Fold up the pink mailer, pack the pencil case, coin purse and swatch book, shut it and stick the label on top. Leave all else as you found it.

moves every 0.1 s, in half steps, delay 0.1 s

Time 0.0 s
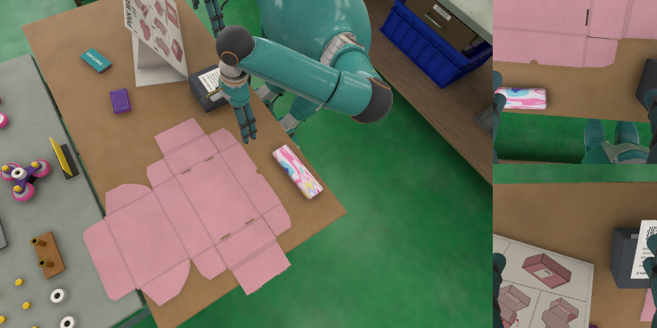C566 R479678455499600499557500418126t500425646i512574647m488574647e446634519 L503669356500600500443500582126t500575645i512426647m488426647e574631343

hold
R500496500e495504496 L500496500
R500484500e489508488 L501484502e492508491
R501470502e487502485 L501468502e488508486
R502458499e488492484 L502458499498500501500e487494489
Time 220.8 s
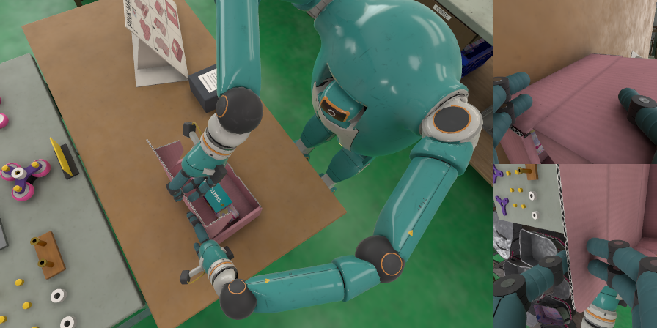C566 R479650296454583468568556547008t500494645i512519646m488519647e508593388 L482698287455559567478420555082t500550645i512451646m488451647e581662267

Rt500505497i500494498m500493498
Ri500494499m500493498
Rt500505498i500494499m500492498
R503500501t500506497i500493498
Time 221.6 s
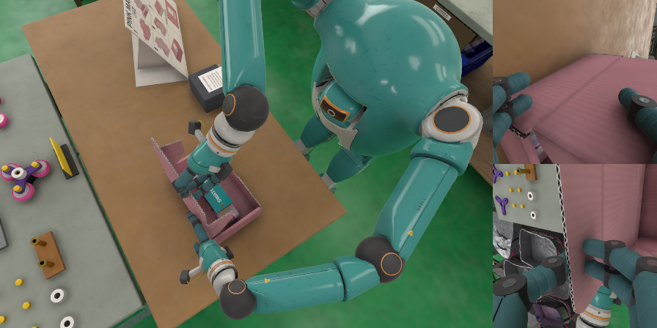C566 R483651299453582467567558547003t500495644i512514645m488516646e508590392 L482698287455559567478420555082t500550645i512451646m488451647e581662267

R535506526497500506500t500510495i500493498m500491497
R537508525496500505500
R537512525495500507500t500511494i500491497m500490496
R535516526493502511500e519474510
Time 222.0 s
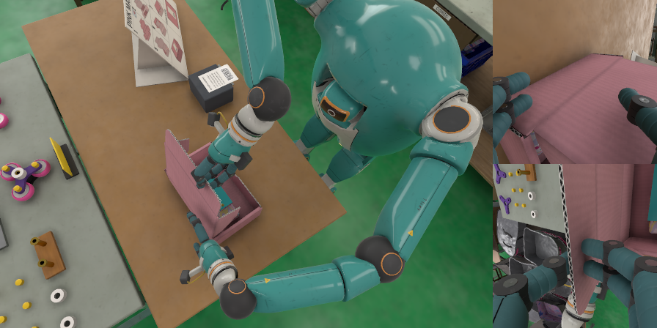C566 R491652304449578464564562545001t500496644i512513646m488515646e510585395 L482698287455559567478420556082t500550645i512451646m488451647e581662267

R534520524491500512500t500512494i500491497m500489496
R531526522492500514500e509492500
R522534515489500518500t500513493i500490496m500489496e499510489
R511542507488500519500t500515492m500489496e497518479
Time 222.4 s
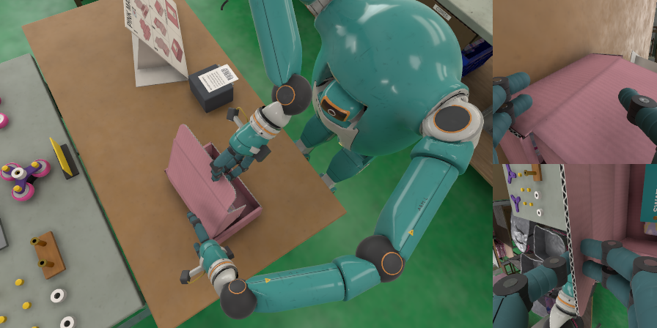C566 R498656309441570459558571540000t500496644i512512645m488513645e513582396 L482698287455559567478420556082t500550645i512451646m488451647e581662267

R495544496490500515500
R479542484493500508500t500519489m500493498
R470542480498500504500
R469536481499500503500t500516491i500496499m500495498
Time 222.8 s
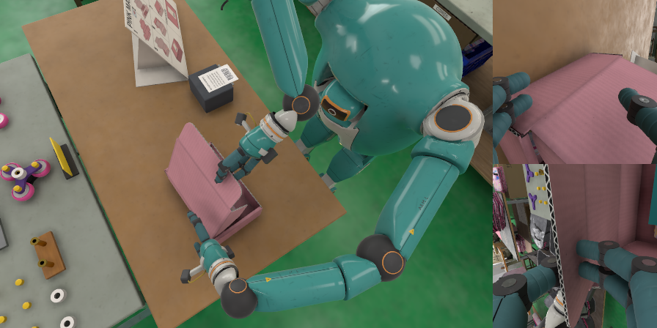C566 R497661308435561454550579534000t500494645i512508643m488510644e512586392 L482698287455559567478420556082t500550645i512451646m488451647e581662267

R481534490t500506498i500499500m500498500 L497500499500502500500
R493532499t500499500i500501500m500501500 L500500500501504502500
R500524504t500498500i500502501m500503501 L500498500499506503500
R505518504t500498499i500504500m500504500
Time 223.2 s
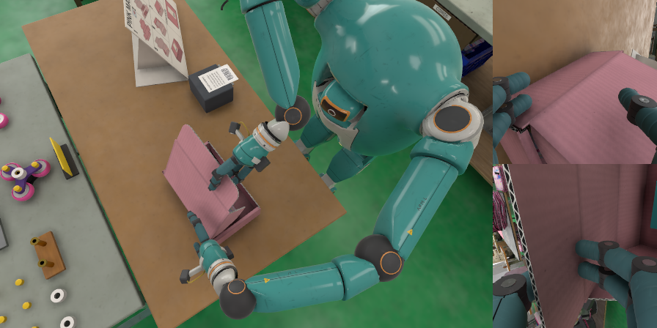C566 R495666307435560454549580534001t500492646i512509643m488510644e510589390 L482698287455558568479420556082t500550645i512451646m488451647e580662268

R508516507t500497499i500505500m500504500 L501498502498504501500
R507516505t500484500i500514502m500512502e507502492 L501500502498504501500
R504518502502502499500t500482500i500512503 L500500500499506503500
R501522502502500496500t500483499i500507502m500507502 L500502500499504503500
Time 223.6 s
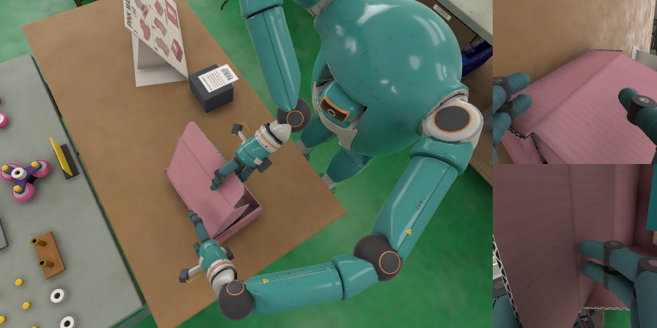C566 R497669308435560454550580534019t500482645i512518644m488518645e511589388 L482697288457559568482420558082t500550645i512451646m488451647e579662268

R498524501504500495500t500490499i500502501 L500500500499504503500
R497526499506500494500i500500501 L501502502498504501500
Rt500499501
R497508499501500497500t500502501i500500501 L500500500
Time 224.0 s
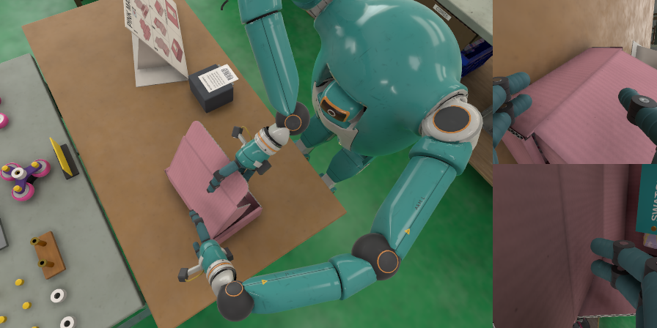C566 R497674308437564456552577537037t500468644i512523646m488523646e510591388 L482697288458559569485420559082t500550645i512451646m488451647e579662268

Rt500504501
Rt500505500
R499500498t500504500
R498498497t500497500i500507500m500507501
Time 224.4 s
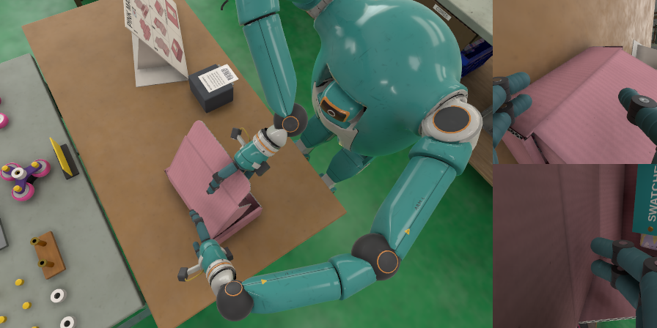C566 R497674308437565456553576537033t500472645i512523647m488523646e510592388 L482697288458559569485420559082t500550645i512451646m488451647e579662268

R488492491502498496500t500485500i500515500m500515501
R477486483505496493500t500482500i500515500m500515501 L503500501500498500500
R472482479505494493500t500484500m500510500
R474484478505494493500t500490499e492500509 L504502500500498500500
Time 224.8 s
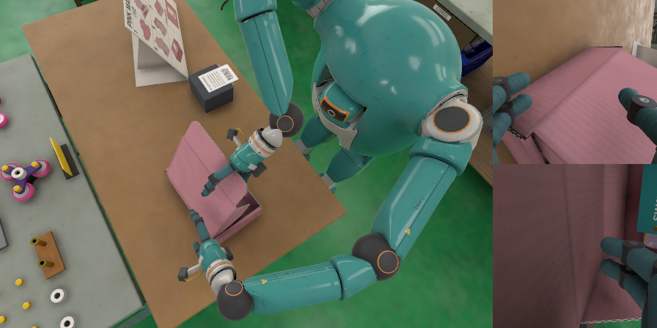C566 R493672306441568457555573540060t500459646i512536647m488536647e508592390 L482697288458559569485420559082t500550645i512451646m488451647e580662267

R475488480t500495499e497502502 L504500500500496500500
R477494483500498500500t500499500e500504496
R484506488493498511500t500505501e501508490 L503502501500498500500
R489510493484498521500t500506501 L503500501500498500500
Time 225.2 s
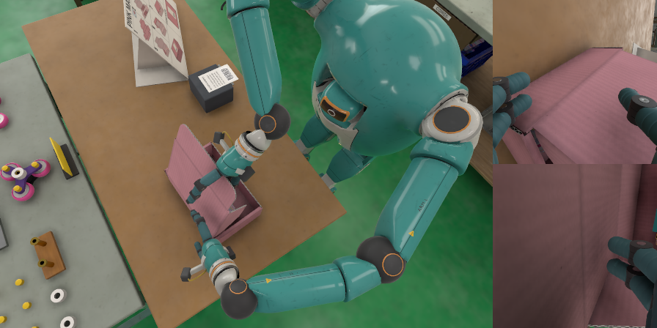C566 R488670302443569456555572542069t500452645i512538647m488538647e507593389 L483697288456559568484420558082t500550645i512451646m488451647e581662267

R496518498480500525500t500507500 L504502502502496499500
R500526500479500528500t500502500i500497500m500497500 L503500501
R497534499479500528500t500509499i500490499m500490499 L502500499500498500500
R494538497482500524500t500516498i500486498m500486498 L503502501499498498500
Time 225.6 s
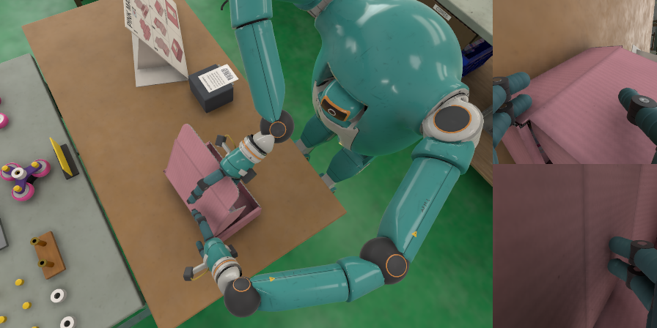C566 R488671301432550447540586531062t500459645i512538647m488538647e508596385 L484697288455559567483420558082t500550645i512451646m488450647e583662266

R494534497490500515500t500510498i500491498m500491498e501532474 L503502501501498497500
R494520497495500507500t500494501i500508501m500508501e505516484
Rt500488501
Rt500488501m500510501
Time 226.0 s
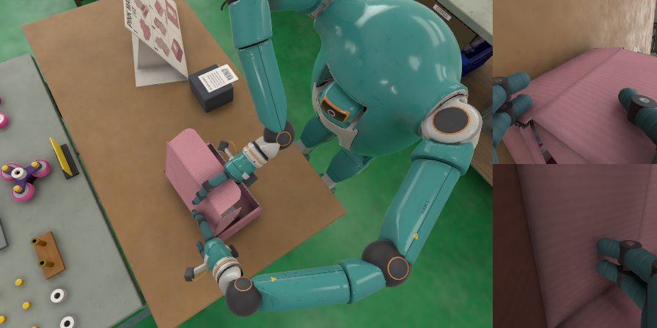C566 R487676301428541444533591525050t500465645i512533646m488532646e508600382 L484697288454559567482420558082t500550645i512451646m488451647e584663265

Rt500492501i500504500 L500500500m500501499
hold
R500496500500502500500t500499500i500491500m500490500
R505484504501502497500t500499500i500488500m500488500
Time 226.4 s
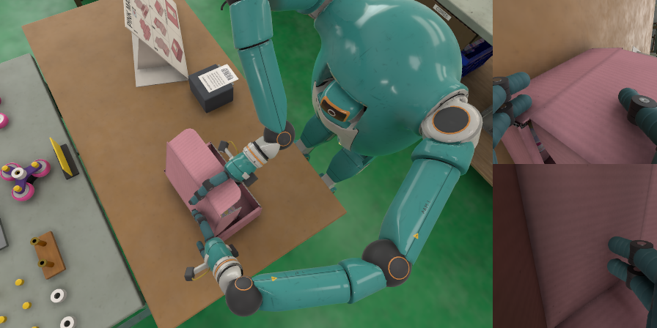C566 R487676301428541444533591525067t500455646i512539647m488539647e509599382 L484697288454559567481420558082t500550645i512451646m488451646e584663265

R507474508502500496500i500488500m500488500
R507472508504500495500i500487500m500487500 Lm500499501
R509470508504500495500t500504499i500498499m500498499
R509466508504500495500t500518498i500491497m500492497e510470517
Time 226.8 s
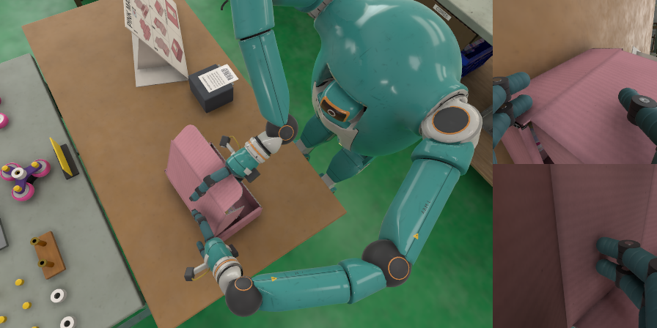C566 R489670302429545445536589527053t500454646i512525647m488525647e509594386 L484697288454559567481420558082t500550645i512451646m488451646e584663265

R510470510504500495500t500519497i500490496m500491496e512470516
R512470509504500495500t500517497i500489497m500489497
R512474509503500494500t500500501i500501502m500501502
R508486507504500495500t500504502i500501503m500501503
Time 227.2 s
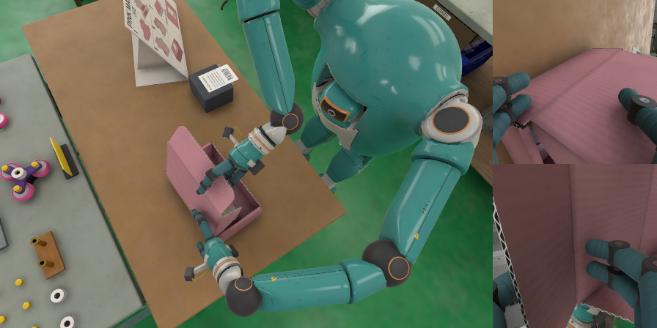C566 R492663305431549447539587530025t500474643i512515644m488516644e511589390 L484697288454559567481420558082t500550645i512451646m488451647e584662265

R504496502t500508502i500501502m500501502
Rt500510501i500498501m500498501
R500500500t500508498i500491498m500492498
Rt500501500i500499500m500499500
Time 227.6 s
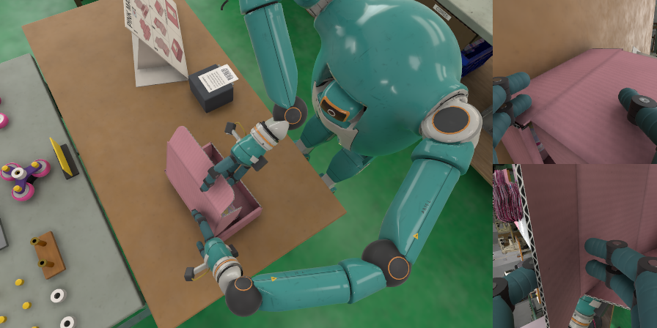C566 R492663305432551447540586531019t500481645i512516646m488517646e511588390 L484697288454559567481420558082t500550645i512451646m488451647e584663265

R504496502501500497500t500506498i500496499m500496499
R510490506502500496500t500498501i500503501m500503501 L501500497
R517484509506500494500t500502500i500499500m500498500
R519480512507500492500t500499501i500503501m500502501
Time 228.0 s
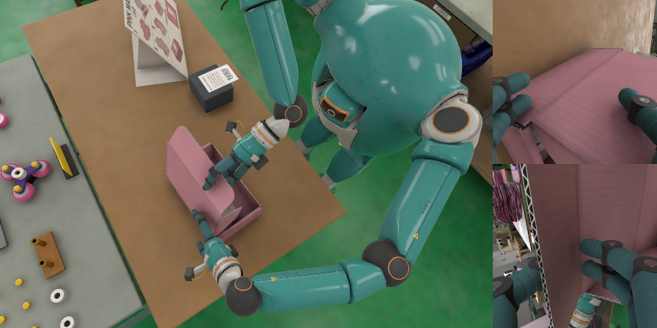C566 R494661306433553448542585532013t500483644i512513646m488514646e511586392 L484697288454559567481420558082t500550645i512451646m488451647e584662265

R517478513507502492500m500502501
R513478511505502493500
R508484507
hold
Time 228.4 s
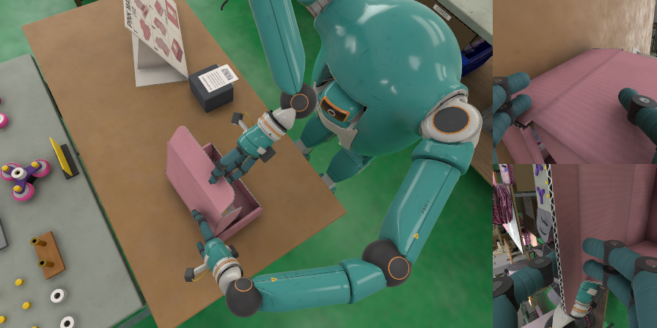C566 R497656309436558451547581535015t500483645i512515647m488516647e512583396 L484697288454559567481420558082t500550645i512451646m488451647e584662265

hold
R500500500
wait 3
R501502502
hold
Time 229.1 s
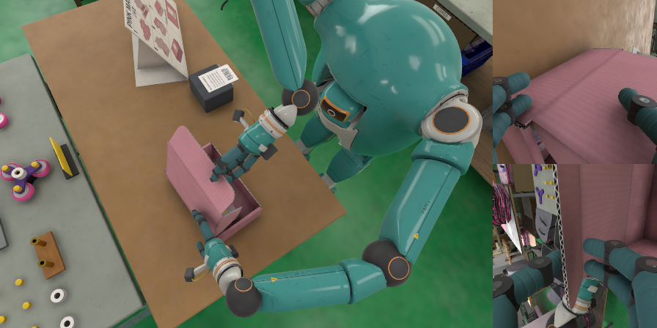C566 R498656309436558451547581535015t500483645i512516647m488516647e512583396 L484697288454559567481420558082t500550645i512451646m488451647e584662265

hold
R499496498t500501500i500498500m500498500
R498492497t500504500i500495500m500495500
R498492497t500504500i500495500m500495500
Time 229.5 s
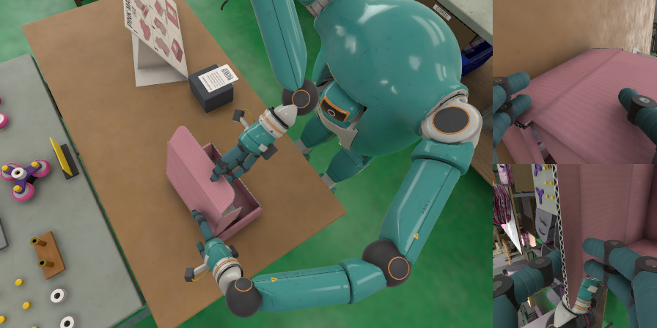C566 R497656309436558451547581535013t500484645i512514647m488514647e512582396 L484697288454559567481420558082t500550645i512451646m488451647e584662265

R499498498t500504500i500495500m500494500 L500500500502498499500
R507508505495500507500t500504500i500495500m500494500
R513518511490500515500t500504501i500495500m500494500e493518483
R515524510488500516500t500499500i500495500m500495500e491522480 L499498498500498500500
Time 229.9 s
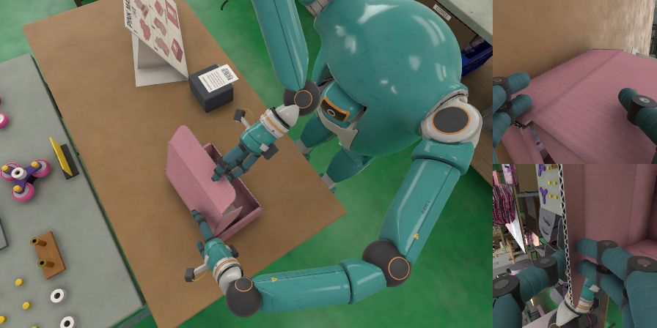C566 R499657310432552448541586531002t500488646i512507647m488507647e512584394 L484697288454559567480420557082t500550645i512451646m488451647e584662265

R511524507491500512500t500508496i500494497m500494497e498522476
R506526503495500507500t500520488i500487492m500487492e498518480
R500526500498500501500t500530481i500480488m500481488e498512488 L499500498500498500500
R493526495505500493500t500530482m500481489e494512494
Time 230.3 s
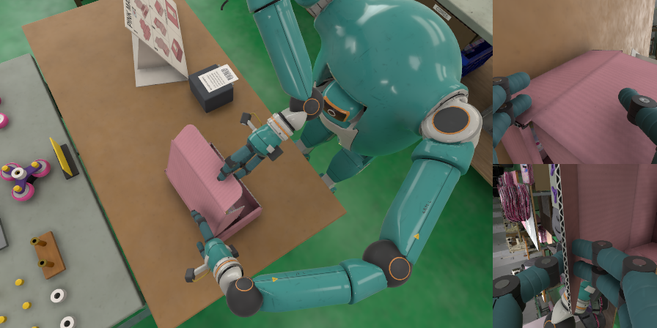C566 R500661311430547446537589528000t500490644i512504645m488504645e511587391 L484697288453559566480420557082t500550645i512451646m488451647e585662265

R484524488509500488500t500528483 L499500498501498497500
R478522482512500484500
R478520482512500484500t500526484i500480489m500480489 L499500498502498499500
R484516488509500488500i500479488m500479488
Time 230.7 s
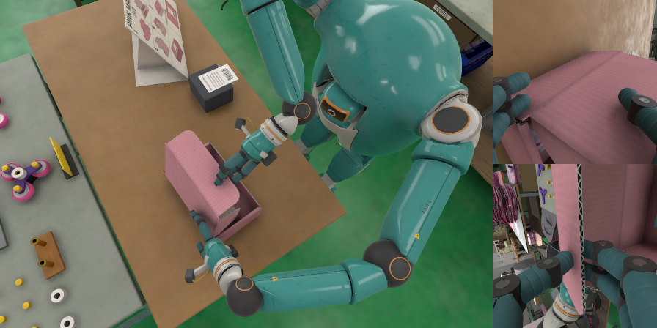C566 R496665308435557450546582534000t500492642i512506646m488506646e509589391 L484697288453559566478420556082t500550645i512451646m488450647e585663265

Lm500502499
hold
Rt500524487i500477487m500477487
Lm500501500
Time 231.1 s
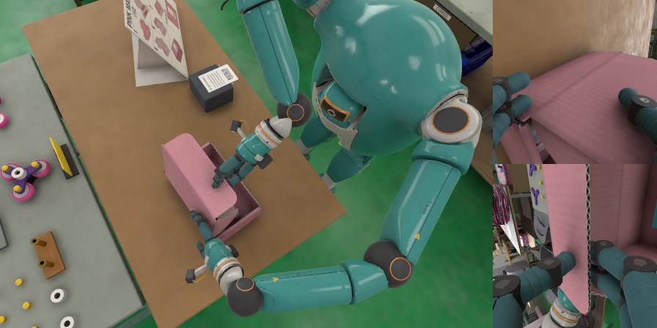C566 R496665308435558451546581535000t500492642i512506646m488506646e508590392 L484697288453559566478420556082t500550645i512451646m488451646e585663265

R499508498t500518490i500482490m500482490
R501514502t500507497i500494497m500494497
R505518504t500499500i500501500m500501500 L500500500498502501500
R507520505503500498500t500498500i500502500m500502500
R507520505t500497500i500502499m500502499 L500498500500504500500
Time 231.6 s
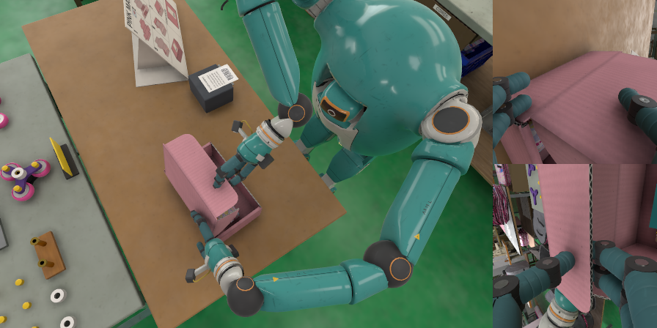C566 R497667308435558451547581535001t500491642i512509647m488508647e508590391 L484697288453559566479420556082t500550645i512451646m488451646e585663265

R507518505502500496500t500496500i500503499m500503499 L500498500500504500500
R505518504t500485502i500515499m500516499 L498500501498502501500
R501520502502500496500t500482503i500515500m500515500 L500500500498502501500
R496524498504500495500t500482503i500511501m500510501e499506494 Lm500499500
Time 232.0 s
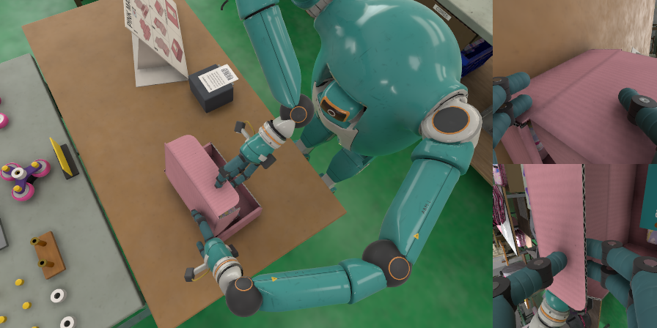C566 R499670310436560451548580536025t500477644i512519646m488520646e508591390 L484697288454559566481420557082t500550645i512451646m488451646e584662265

R495526496505500493500t500488502i500504501 L500500500501502502500
R496526498507500492500t500493501 L501500502499504503500
R496520498t500497501
Rt500500501
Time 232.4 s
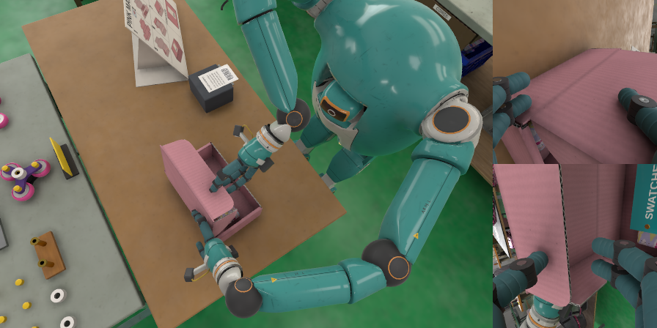C566 R499674309439564453551577538041t500466645i512523647m488523647e507593389 L484696288454559567483420558082t500550645i512451646m488451646e584662265

Rt500502501
R497504499t500503501
Rt500504501
Rt500505500
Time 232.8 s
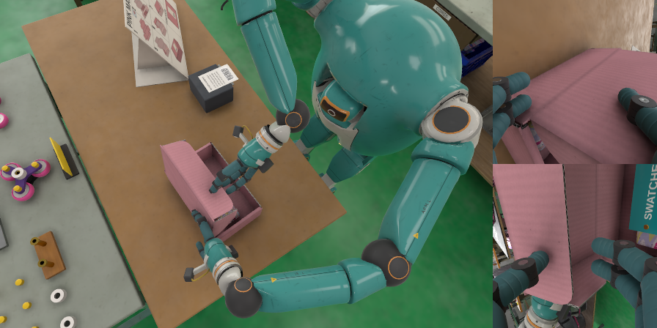C566 R499674309439564453551577538039t500467646i512523647m488523647e507593389 L484696288454559567482420558082t500550646i512451646m488451646e584662265

Rt500505500
Rt500505499 Lt500501500
Rt500505499
hold
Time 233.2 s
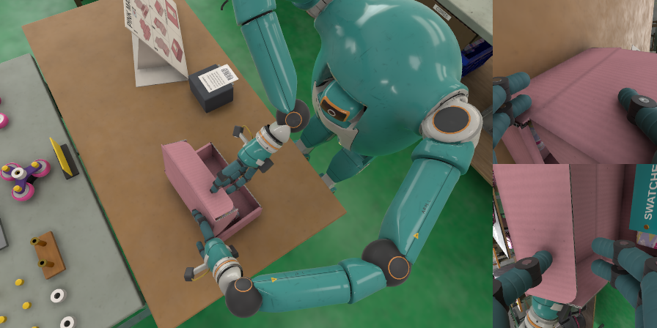C566 R499674309438563453551577538035t500471646i512523647m488523647e507593389 L484696288455559567483420558082t500550646i512451646m488451646e584662265

Rt500504499
R500508500 L500500500500502500500
R509518508502500496500t500504500 L502502503498508504500
R521532516504498495500t500504500 L504502507495516507500
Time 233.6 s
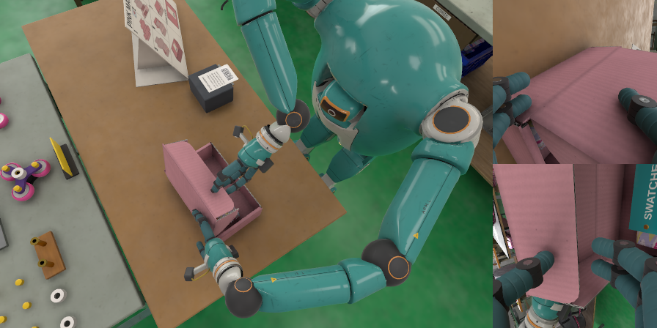C566 R500675310439564453551577538034t500472645i512523647m488523647e507593389 L485697288456559568485421559082t500550646i512451646m488451646e583662265

R528538521508498493500 L505504509494522510500
R529540523507500492500e501508490 L505504509493526511500
R529540523507500492500 L505506509494528513500m500501500
R527544524505500493500 L504508511494530513500
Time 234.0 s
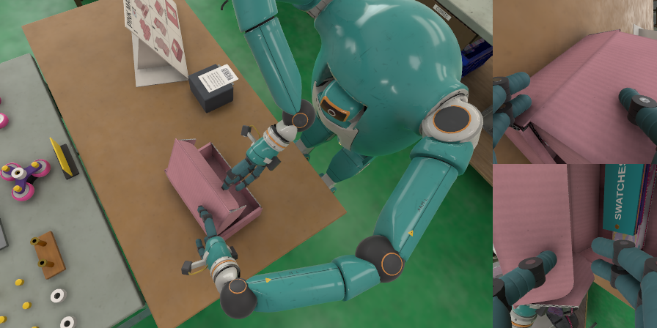C566 R507683315442568455554573542031t500475645i512523647m488523647e507595387 L486697291464558573506423564083t500551646i512451646m488451646e579662268

R525548520 L505510513494530513500
R521548516504500495500t500499500 L502512512494528513500
R517546513t500498500e503522480 L502514512493524516500
R514546513t500496500 L504514511494520517500
